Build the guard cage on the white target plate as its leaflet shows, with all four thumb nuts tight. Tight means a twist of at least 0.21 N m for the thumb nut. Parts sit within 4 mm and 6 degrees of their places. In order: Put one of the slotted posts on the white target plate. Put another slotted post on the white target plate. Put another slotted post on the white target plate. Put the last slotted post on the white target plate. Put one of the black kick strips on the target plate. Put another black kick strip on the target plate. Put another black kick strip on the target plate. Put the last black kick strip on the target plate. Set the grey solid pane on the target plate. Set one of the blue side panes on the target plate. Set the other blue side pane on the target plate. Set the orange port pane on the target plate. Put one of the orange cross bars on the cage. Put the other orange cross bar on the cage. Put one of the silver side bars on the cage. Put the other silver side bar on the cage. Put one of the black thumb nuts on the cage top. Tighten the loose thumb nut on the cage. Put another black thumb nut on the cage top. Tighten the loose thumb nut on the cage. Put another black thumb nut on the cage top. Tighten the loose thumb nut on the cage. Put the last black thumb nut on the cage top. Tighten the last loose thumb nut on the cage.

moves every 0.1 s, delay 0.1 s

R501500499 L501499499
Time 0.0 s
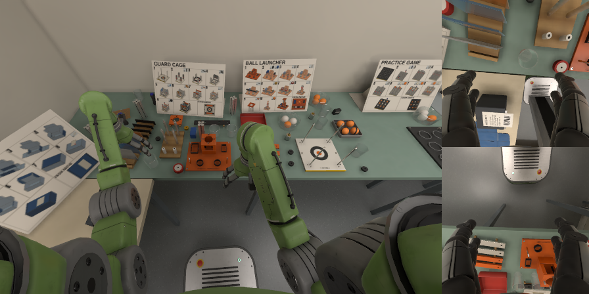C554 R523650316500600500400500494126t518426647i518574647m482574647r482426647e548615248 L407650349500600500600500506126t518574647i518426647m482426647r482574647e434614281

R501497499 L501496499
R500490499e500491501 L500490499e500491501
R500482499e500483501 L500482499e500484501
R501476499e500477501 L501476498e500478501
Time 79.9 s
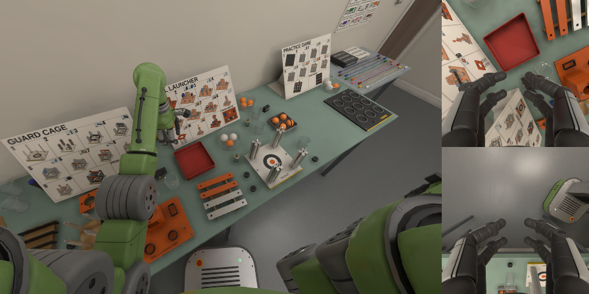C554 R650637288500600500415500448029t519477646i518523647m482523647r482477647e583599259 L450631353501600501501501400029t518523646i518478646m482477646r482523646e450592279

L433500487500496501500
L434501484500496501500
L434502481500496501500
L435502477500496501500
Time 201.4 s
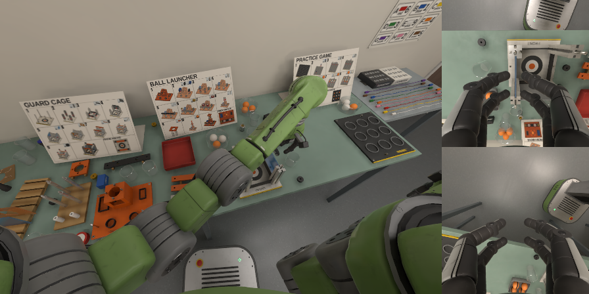C554 R650634288500600500415500448029t519477646i518523647m482523647r482477647e582596259 L557633340500600500403500476017t519517647i518483647m482483646r482517646e502587288

R498480499e502481501 L498480499e501480501
R499480499e501481501 L499481499e501480501
R499479499e502480501 L499479499e501479501
R499479499e502481501 L499479498e501479500
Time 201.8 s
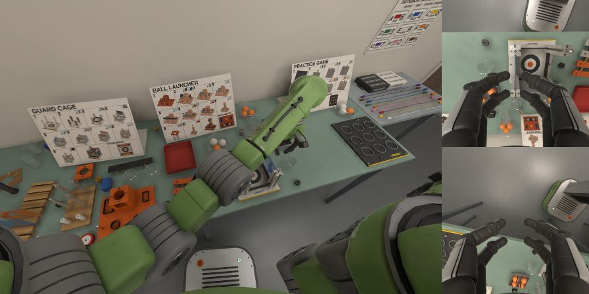C554 R650634288500600500415500448029t519477646i518523647m482523647r482477647e582596259 L557633341500600500403500476017t519517647i518483647m482483646r482517646e502587289

R499479499e501481501 L499479498e501479500
R498480499e501480501 L498480498e501480501
R498479499e501480501 L498479499e501479501
R499482498e502483501 L498483499e501481501
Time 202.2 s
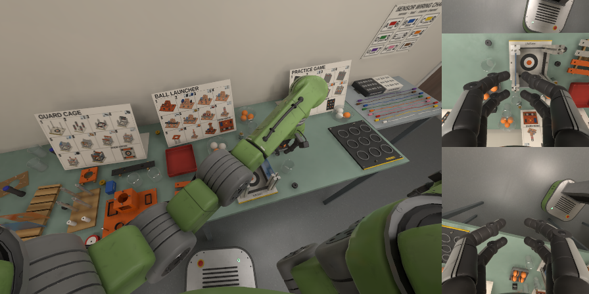C554 R650634288500600500415500448029t519477646i518523647m482523647r482477647e582595259 L557633340500600500403500476017t519517647i518483647m482483646r482517646e502586288

R499489498e501488500 L499489499e501486500
R499496499e501496501 Le501495500
Re501500501 L499499498e501499500
Le501500500
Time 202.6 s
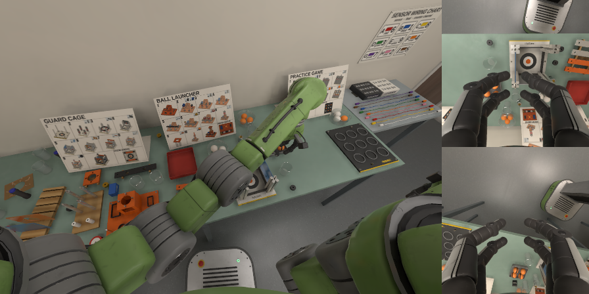C554 R650635288500600500415500448029t519477646i518523647m482523647r482477647e582597259 L557634341500600500403500476017t519517647i518483647m482483646r482517646e502588288

Re501499500 Le501498500
hold
B499503496
B496512484
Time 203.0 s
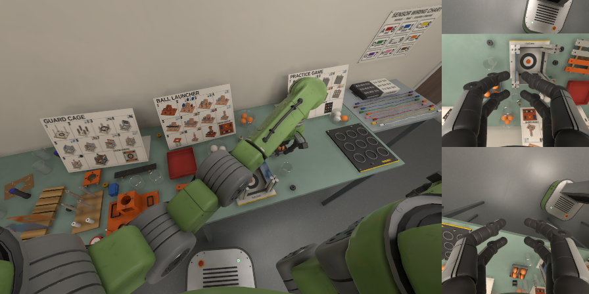C554 R650635288500600500415500448029t519477646i518523647m482523647r482477647e582597259 L557634341500600500403500476017t519517647i518483647m482483646r482517646e501588288

B493524466
B490534450
B488540442
B488541442
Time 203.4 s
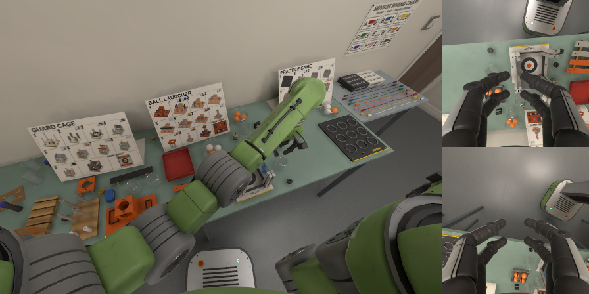C554 R648636287499600499415499448029t519477646i518523647m482523647r482477647e579597257 L555635340500600499403499476017t519517647i518483647m482483646r482517646e499588286

B489536448
B492527460
B496514478
hold
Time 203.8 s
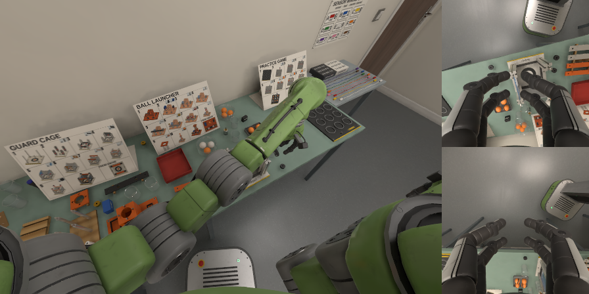C554 R651634289501600501415501448029t519477646i518523647m482523647r482477647e585597261 L558634342501600500403501476017t519517647i518483647m482483646r482517646e504588291

hold
hold
hold
hold
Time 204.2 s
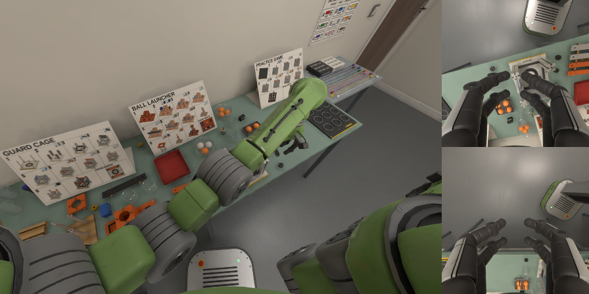C554 R650636288499600500415499448029t519477646i518523647m482523647r482477647e581597258 L557635340500600499403499476017t519517647i518483647m482483646r482517646e501587287

hold
hold
hold
hold
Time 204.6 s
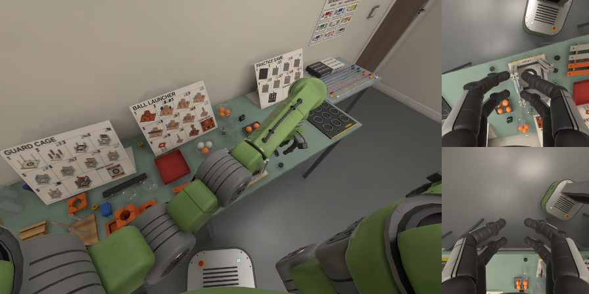C554 R650635288500600500415500448029t519477646i518523647m482523647r482477647e583597259 L557634341500600500403500476017t519517647i518483647m482483646r482517646e502588289

L499500499
L490501497500497500500
L477503494500494500500
L459507492500489500500
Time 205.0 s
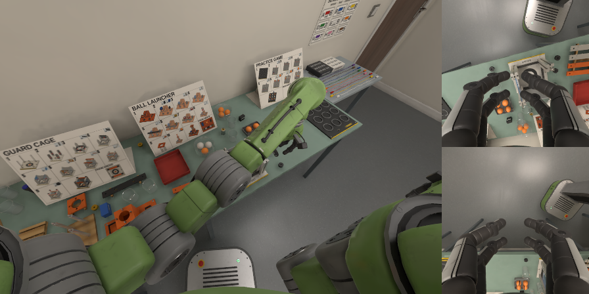C554 R649636288500600500415500448029t519477646i518523647m482523647r482477647e581597258 L555635340500600499403500474017t519517647i518483647m482483646r482517646e500588287

L444510491500485500500
L435513492500483500500
L432513493500483501500
L432513495499483501500
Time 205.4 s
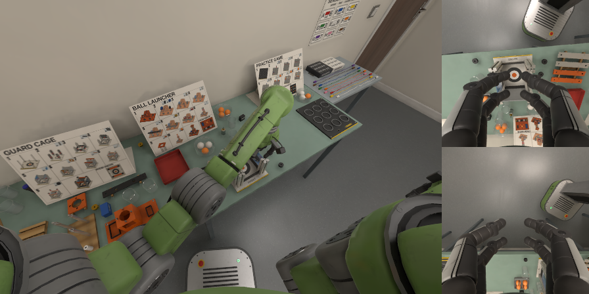C554 R650635288500600500415500448029t519477646i518523647m482523647r482477647e582597259 L534639338501600501410501456017t519517647i518483647m482483646r482517646e485597280

L432513497499484501500
L432512500499485501500
L431511501499485501500e470511487
L430510502499486501500e473512490
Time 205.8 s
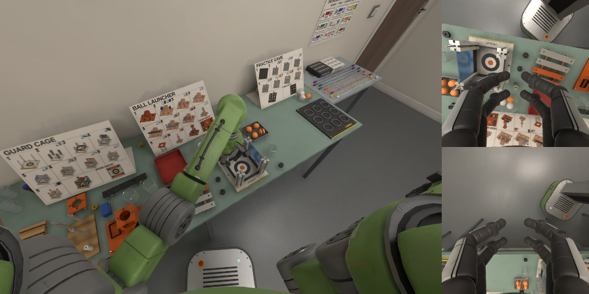C554 R650635288500600500415500448029t519477646i518523647m482523647r482477647e583597259 L505644337501600501423501436017t519517647i518483647m482483646r482517646e468603271

Re501500501 L430510503499487501500e476513492
L431508504500489501500
L431508503500490501500
L431508500500490501500
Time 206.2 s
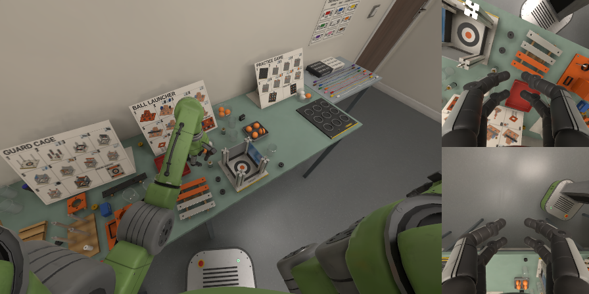C554 R650635288500600500415500448029t519477646i518523647m482523647r482477647e583597259 L476648339501600500437501422017t519517647i518483647m482483646r482517646e457608267

L430507497500490501500
Re500499500 L430506494500491501500e483509497
L431506491500492502500
L431506488500492502500
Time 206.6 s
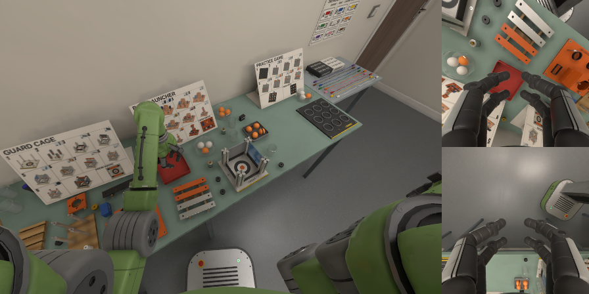C554 R650635288500600500415500448029t519477646i518523647m482523647r482477647e583597259 L450651338501600500447501415017t519517647i518483647m482483646r482517646e449611264

L432506484500492501500
L433506479500492501500
L435506474500493501500
L437506470500493501500
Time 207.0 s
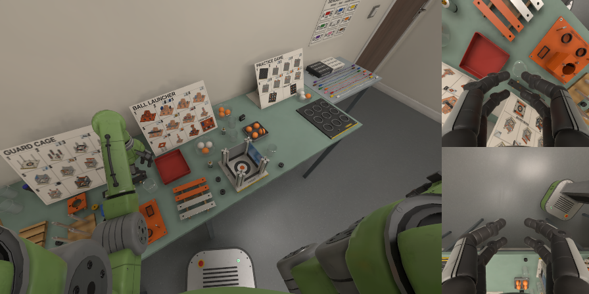C554 R650635288500600500415500448029t519477646i518523647m482523647r482477647e583597259 L417654332501600500459500409017t519517647i518483647m482483646r482517646e442614262

L439506466500492501500
L442506461500492501500
L444506458500492501500e487502490
L447506455499492501500e487501490
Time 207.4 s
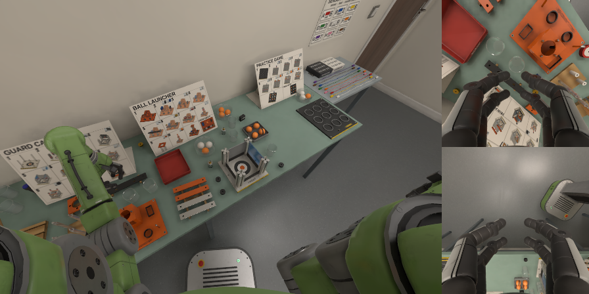C554 R650635288500600500415500448029t519477646i518523647m482523647r482477647e583597259 L391657317501600500470501405017t519517647i518483647m482483646r482517646e435616258

L448506452499491501500
L451507450500490501500
L453508449500489501500
L454509447499489502500
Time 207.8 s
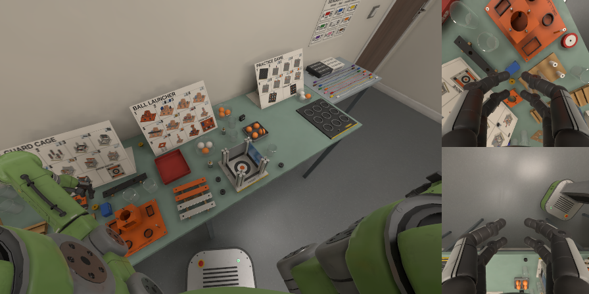C554 R650635288500600500415500448029t519477646i518523647m482523647r482477647e583597259 L370660298501600501483501401017t519517647i518483647m482483646r482517646e429617254

L455510446499488502500
L456510447499487501500
L455511448499485501500
L453512449500484501500
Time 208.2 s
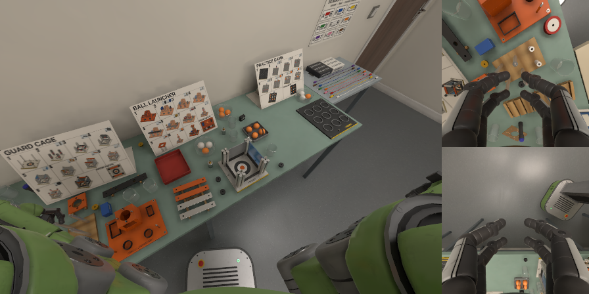C554 R650635288500600500415500448029t519477646i518523647m482523647r482477647e583597259 L353664278501600500498500400017t519517647i518483647m482483646r482517646e420619249

L452513450500483501500
L452513453499483501500
L455514458499484502500e465496488
Re500502500 L466513470499487502500e474499491
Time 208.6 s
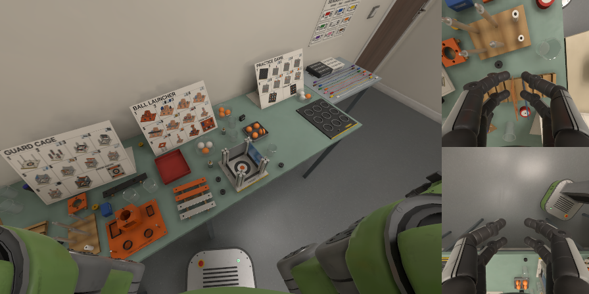C554 R650635288500600500415500448029t519477646i518523647m482523647r482477647e584597259 L330670255502600500525500403017t519517647i518483647m482483646r482517646e405617244

L480511482499492502500
L491505492499496502500
L498501497
hold
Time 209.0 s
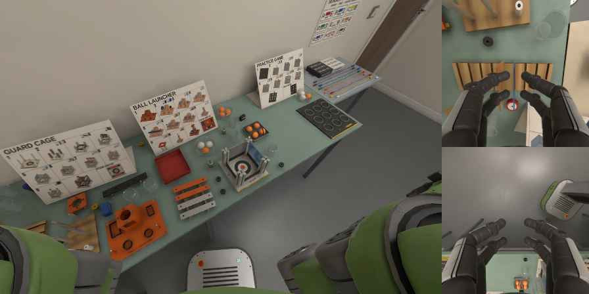C554 R651634288500600500415500448029t519477646i518523647m482523647r482477647e584597260 L321674246501600500538499407017t519517647i518483647m482483646r482517646e397615242

hold
hold
hold
L501501500
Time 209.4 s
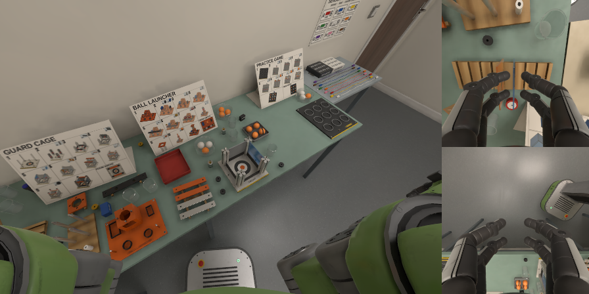C554 R650635288500600500415500448029t519477646i518523647m482523647r482477647e584597259 L320674246500600499538499408017t519517647i518483647m482483646r482517646e397616242

hold
hold
L501499500
hold
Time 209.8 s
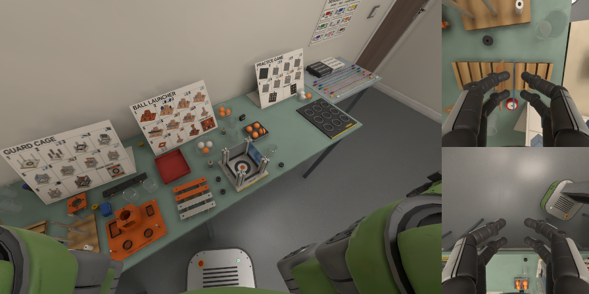C554 R650634288500600500415500448029t519477646i518523647m482523647r482477647e584597259 L320675246500600499538499407017t519517647i518483647m482483646r482517646e397616242

hold
L493501496501499500500
L488505493
L490513494501499500500
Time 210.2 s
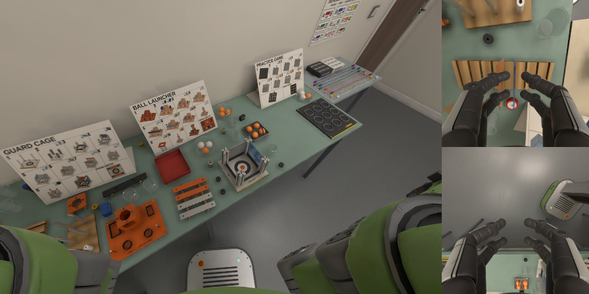C554 R650635288500600500415500448029t519477646i518523647m482523647r482477647e584597259 L319675246500600500539500408017t519517647i518483647m482483646r482517646e396615241

L495521497
L498520498
L500514499
L501507499
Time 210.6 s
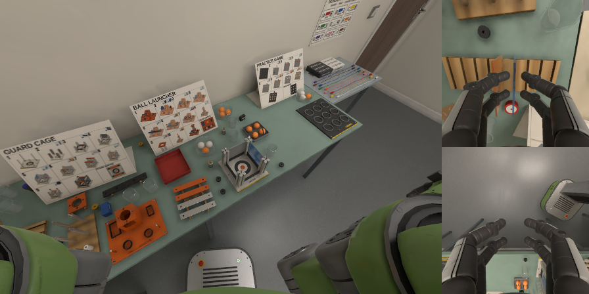C554 R650634288500600500415500448029t519477646i518523647m482523647r482477647e584597260 L316683244501600501539500408017t519517647i518483647m482483646r482517646e393616241

hold
hold
hold
hold
hold
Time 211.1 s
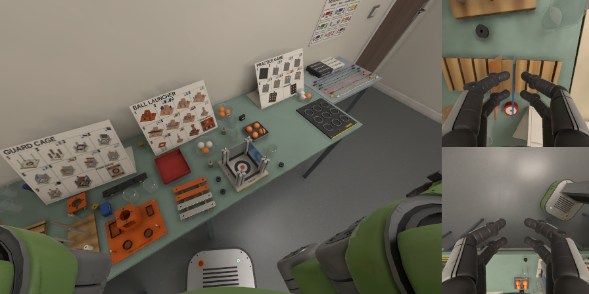C554 R650634288500600500415500448029t519477646i518523647m482523647r482477647e584597260 L316684244500600501539501408017t519517647i518483647m482483646r482517646e393616241

L500500500t500495500i500505500m500505500r500495500
L500501501
Lt500495500i500505500r500495500
Lt500495500i500505500m500505500r500495500
L501499499t500495500i500505500m500505500r500495500
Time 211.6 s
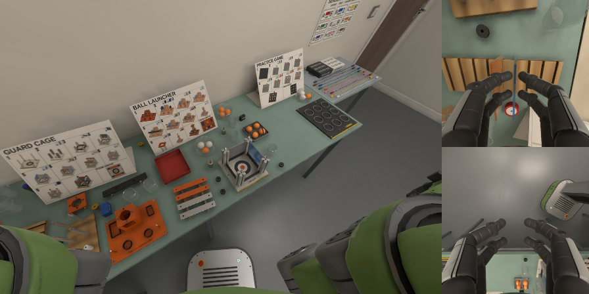C554 R650634288500600500415500448029t519477646i518523647m482523647r482477647e584597259 L316685245500600501539501408007t519511647i518488647m482488646r482512647e393616241

Lt500495500i500505500m500505500r500495500
Lt500499500i500505500m500505500r500495500
Lt500495498i500508497m500507497r500493497
Lt500486492i500520489m500520489r500480489
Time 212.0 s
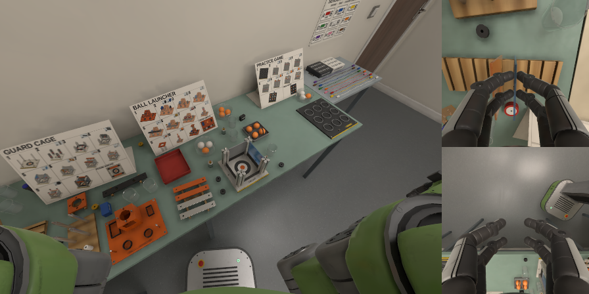C554 R650634288500600500415500448029t519477646i518523647m482523647r482477647e584597260 L316684245500600501539501408001t519508647i518491647m482491647r482508647e393616241

L500499500t500477487i500531480m500530480r500469480
L500491500t500476485i500532478m500532478r500468478
L501481499t500477486m500531479
L501469499m500531480
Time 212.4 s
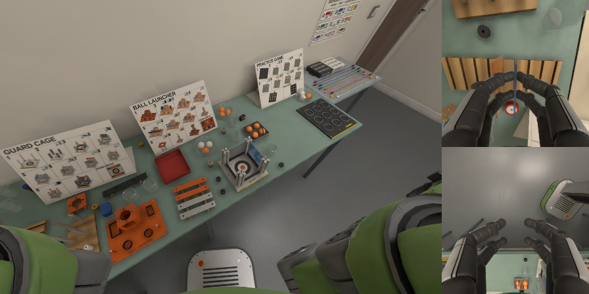C554 R650634288500600500415500448029t519477646i518523647m482523647r482477647e584597259 L316682245500600501539501408000t519507646i518493646m482493646r482507646e393616241

L501461499
L500467499r500469480
L502479500
L507482506500502499500
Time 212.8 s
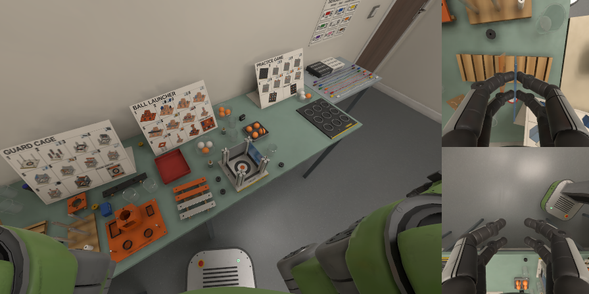C554 R650634288500600500415500448029t519477646i518523647m482523647r482477647e584597260 L316669245500600501539501408000t519506646i518493646m482493646r482506646e393612241

L513478513500505500500
L523470523500508500500
L533466533500511499500
L539471541500514499500
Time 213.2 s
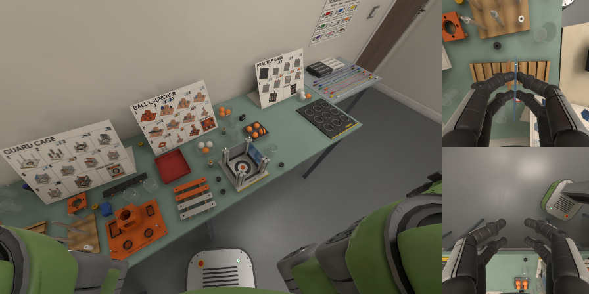C554 R651634288500600500415500448029t519477646i518523647m482523647r482477647e584597260 L322660250499600501533501406000t519506646i518493646m482493646r482506646e399610243

L542480547500515499500
L542487550500514499500
L541492552500514499500
L541496553500513498500
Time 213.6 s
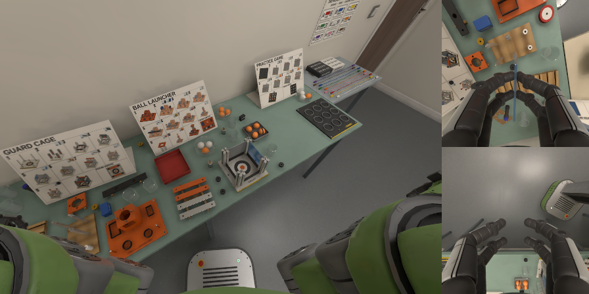C554 R650635288500600500415500448029t519477646i518523647m482523647r482477647e583597259 L341650273499600500510500401000t519506646i518493646m482493646r482506646e411608249

L541496553500512498500
L541496553501511499500
L542496552501511499500
L543496551500510499500e515498515
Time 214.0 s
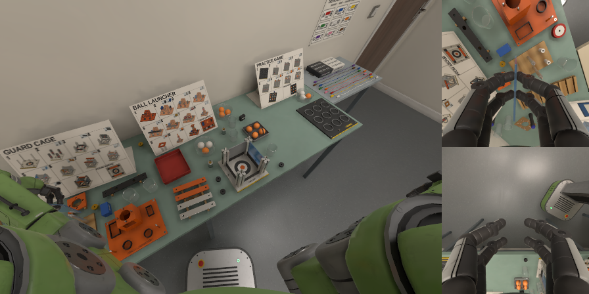C554 R650634288500600500415500448029t519477646i518523647m482523647r482477647e584597259 L359648296499600500493500400000t519506646i518493646m482493646r482506646e421607255

L545497550500510499500e514498515
L547497548501509499500e515497514
L550496545501508499500e515498514
L553497541501508499500e516499513
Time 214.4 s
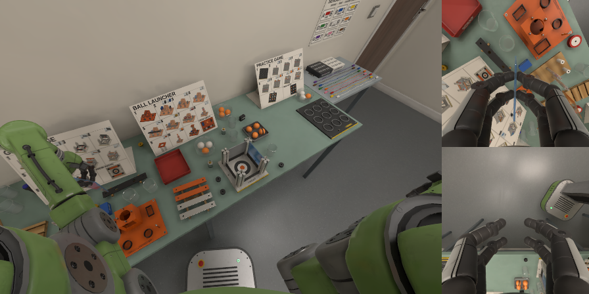C554 R650635288500600500415500448029t519477646i518523647m482523647r482477647e583597259 L379647317499600499479499402000t519506646i518493646m482493646r482506646e428606262

L555497538501508499500e516501513
L558497534501508499500e516501511
L560497531501508499500e517498510
L561497527500508499500e518497509
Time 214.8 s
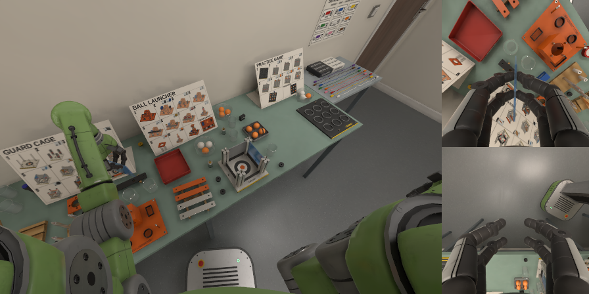C554 R650635288500600500415500448029t519477646i518523647m482523647r482477647e583597259 L403646333499600500468500405000t519506646i518493646m482493646r482506646e435606267

L563497523500508499500e519498509
L565497518501508499500e519500506
L565496514501508499500e520499505
L566496510500508499500e520498506
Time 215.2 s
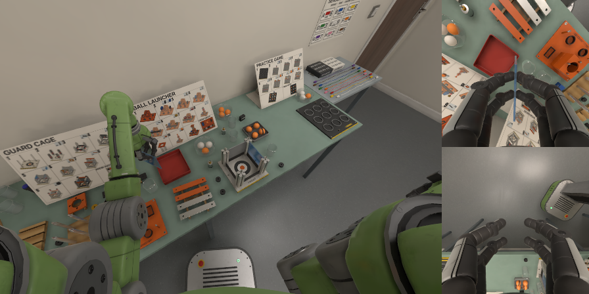C554 R650635288500600500415500448029t519477646i518523647m482523647r482477647e583597259 L431645342499600500457500410000t519506646i518493646m482493646r482506646e443606270

L567496507500509499500
L567496504500510499500
L566495502500510499500
L566495500500511499500
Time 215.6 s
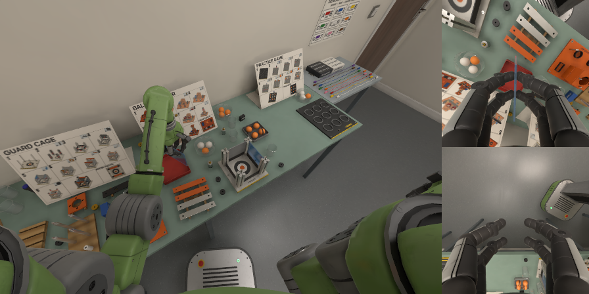C554 R650635288500600500415500448029t519477646i518523647m482523647r482477647e583597259 L460643346499600499445499417000t519506646i518493646m482493646r482506646e452604272

L567495500501512499500e524496508
L567495500501513499500e525495510
L566494500500514499500e527492513
L566494502500515499500e530490516
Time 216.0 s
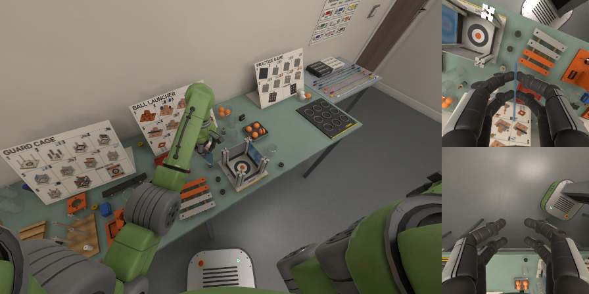C554 R650635288500600500415500448029t519477646i518523647m482523647r482477647e583597259 L485641346499600500432499426000t519506646i518493646m482493646r482506646e462601276

L565494503500515498500e531487517
L557494504500514498500
L546495504501512499500
L527498502501508499500
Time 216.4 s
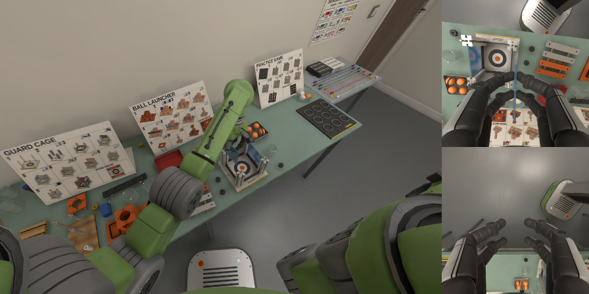C554 R650636288500600500415500448029t519477646i518523647m482523647r482477647e582597259 L515640348499600499417499445000t519506646i518493646m482493646r482506646e475596283

L511502500
L502514499
L499523499
L499525499
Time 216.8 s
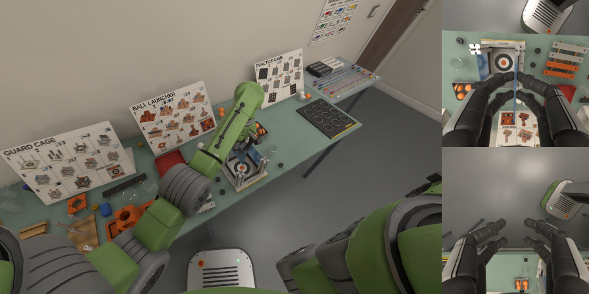C554 R650635288500600500415500448029t519477646i518523647m482523647r482477647e582597259 L520644348500600499414499449000t519506646i518493646m482493646r482506646e480596285

L499519500
L499509499
L499502499
hold
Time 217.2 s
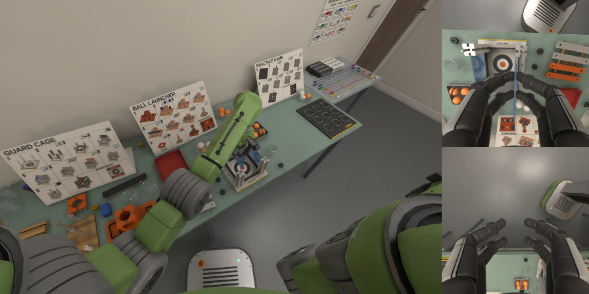C554 R650635288500600500415500448029t519477646i518523647m482523647r482477647e583597259 L520651348500600499414499449000t519506646i518493646m482493646r482506646e479601284

hold
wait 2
L499499498
hold
L498498498
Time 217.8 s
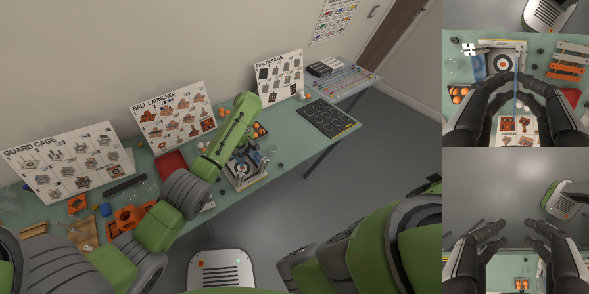C554 R650635288500600500415500448029t519477646i518523647m482523647r482477647e583597259 L520651348500600500414500449000t519506646i518493646m482493646r482506646e479601284

hold
hold
hold
L498500498
L497501497
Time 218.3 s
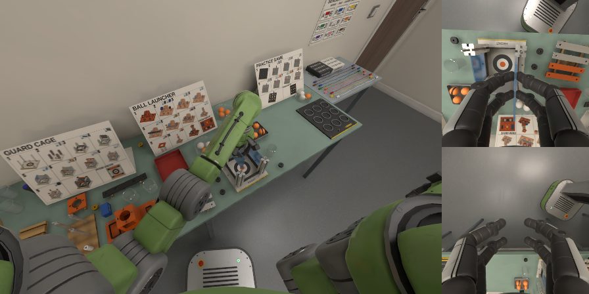C554 R650635288500600500415500448029t519477646i518523647m482523647r482477647e583597259 L520650348500600500414500449000t519506646i518493646m482493646r482506646e479601284

L495501496500501500500
L494500496
L494501496
L495501496
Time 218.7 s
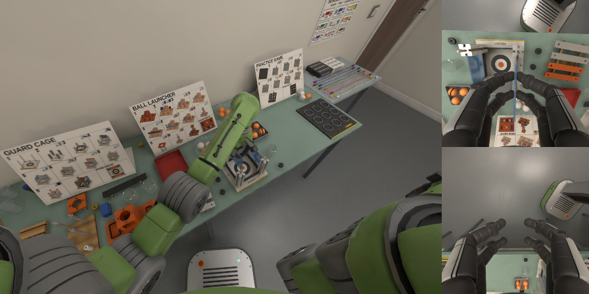C554 R650635288500600500415500448029t519477646i518523647m482523647r482477647e583597259 L518651347500600500414500449000t519506646i518493646m482493646r482506646e478602283

L496502497
L498504498
L499505498
L499504499
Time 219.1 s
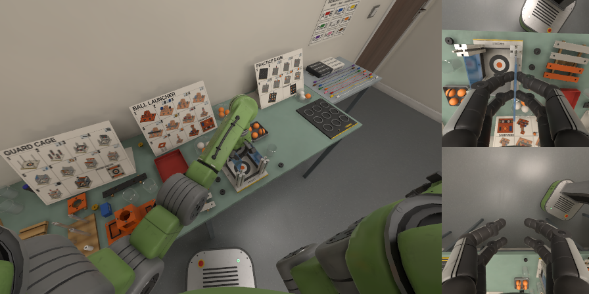C554 R650635288500600500415500448029t519477646i518523647m482523647r482477647e583597259 L517653346500600499414500449000t519506646i518493646m482493646r482506646e477604282

L499504499
L499503499
L499502498
hold
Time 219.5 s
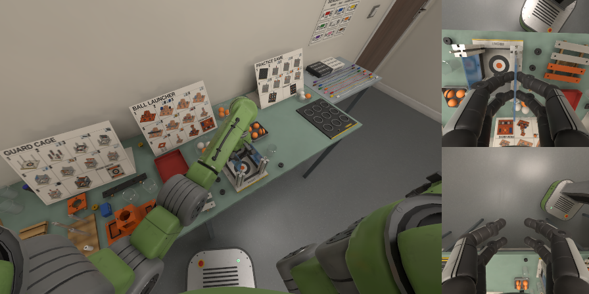C554 R650635288500600500415500448029t519477646i518523647m482523647r482477647e583597259 L517655346500600499414500449000t519506646i518493646m482493646r482506646e477605282

hold
L499505499
L499512499
L499522499
